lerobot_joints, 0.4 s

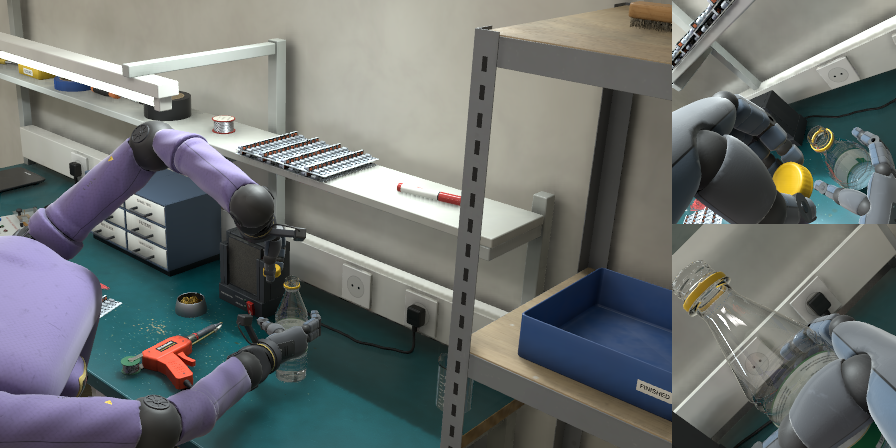R joints 89 -15 -96 55 137 14 29, 607 298 110, -11 99 -7, 99 11 0, 83, tips 17 -12 104, 26 93 106, 7 93 106. L joints 152 14 -124 85 105 -112 133, 579 209 266, 0 13 -99, -12 -98 -13, 22, tips 17 -14 106, 26 -52 107, 7 -52 107. Torso joints 157. Camera 637 -1267 937, 3 93 -37, 100 -3 3
{"right_j1.pos": 89.5, "right_j2.pos": -14.8, "right_j3.pos": -95.7, "right_j4.pos": 54.5, "right_j5.pos": 136.7, "right_j6.pos": 13.7, "right_j7.pos": 29.5, "right_grip.pos": 100, "right_thumb_x.pos": 16.6, "right_thumb_y.pos": -12.2, "right_thumb_z.pos": 103.7, "right_index_x.pos": 26.3, "right_index_y.pos": 93.0, "right_index_z.pos": 106.4, "right_middle_x.pos": 7.2, "right_middle_y.pos": 93.0, "right_middle_z.pos": 106.4, "left_j1.pos": 151.5, "left_j2.pos": 14.1, "left_j3.pos": -123.6, "left_j4.pos": 85.0, "left_j5.pos": 104.7, "left_j6.pos": -111.8, "left_j7.pos": 132.6, "left_grip.pos": 27, "left_thumb_x.pos": 16.8, "left_thumb_y.pos": -14.1, "left_thumb_z.pos": 105.7, "left_index_x.pos": 26.3, "left_index_y.pos": -51.8, "left_index_z.pos": 106.9, "left_middle_x.pos": 7.2, "left_middle_y.pos": -51.9, "left_middle_z.pos": 106.9, "t1.pos": 156.7}

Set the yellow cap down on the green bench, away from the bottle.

{"right_j1.pos": 91.2, "right_j2.pos": -9.0, "right_j3.pos": -97.4, "right_j4.pos": 62.0, "right_j5.pos": 139.4, "right_j6.pos": 15.7, "right_j7.pos": 28.6, "right_grip.pos": 100, "right_thumb_x.pos": 16.6, "right_thumb_y.pos": -11.4, "right_thumb_z.pos": 104.4, "right_index_x.pos": 26.3, "right_index_y.pos": 92.5, "right_index_z.pos": 106.5, "right_middle_x.pos": 7.2, "right_middle_y.pos": 92.1, "right_middle_z.pos": 106.7, "left_j1.pos": 153.0, "left_j2.pos": 13.7, "left_j3.pos": -122.5, "left_j4.pos": 92.8, "left_j5.pos": 104.3, "left_j6.pos": -111.9, "left_j7.pos": 135.8, "left_grip.pos": 8, "left_thumb_x.pos": 17.2, "left_thumb_y.pos": -41.1, "left_thumb_z.pos": 98.7, "left_index_x.pos": 26.3, "left_index_y.pos": -33.1, "left_index_z.pos": 96.9, "left_middle_x.pos": 7.2, "left_middle_y.pos": -40.2, "left_middle_z.pos": 102.0, "t1.pos": 156.8}
